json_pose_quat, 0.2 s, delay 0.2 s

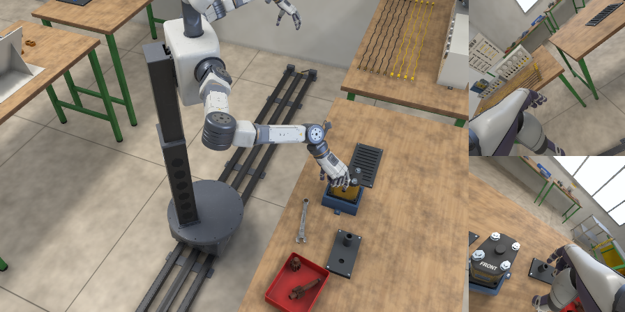R 374 -651 219, 0 -3 -100, 60 -80 2, 47, tips 15 4 124, 15 89 125, 6 43 74, -10 40 66, -21 39 59. L 645 425 217, 1 0 -100, -76 65 0, 96, tips 15 10 123, 21 -103 125, 4 -104 126, -13 -104 122, -29 -103 103. Base. Camera -217 -1457 1372, 19 66 -73, 95 -30 -3
{"right": {"position": [0.374, -0.651, 0.219], "rotation": [0.014, 0.948, 0.317, -0.005], "gripper": 0.047, "thumb": [0.015, 0.004, 0.124], "index": [0.015, 0.089, 0.125], "middle": [0.006, 0.043, 0.074], "ring": [-0.010, 0.040, 0.066], "little": [-0.021, 0.039, 0.059]}, "left": {"position": [0.645, 0.425, 0.217], "rotation": [0.002, -0.417, 0.909, -0.001], "gripper": 0.096, "thumb": [0.015, 0.010, 0.123], "index": [0.021, -0.103, 0.125], "middle": [0.004, -0.104, 0.126], "ring": [-0.013, -0.104, 0.122], "little": [-0.029, -0.103, 0.103]}, "base": [0.000, 0.000, 0.000]}

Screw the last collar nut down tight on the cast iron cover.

{"right": {"position": [0.309, -0.717, 0.226], "rotation": [0.005, 0.870, 0.492, -0.003], "gripper": 0.048, "middle": [0.006, 0.043, 0.075], "little": [-0.021, 0.039, 0.060]}, "left": {"rotation": [0.002, -0.417, 0.909, 0.000], "middle": [0.004, -0.105, 0.126], "little": [-0.028, -0.103, 0.103]}, "base": [0.000, 0.000, -0.001]}
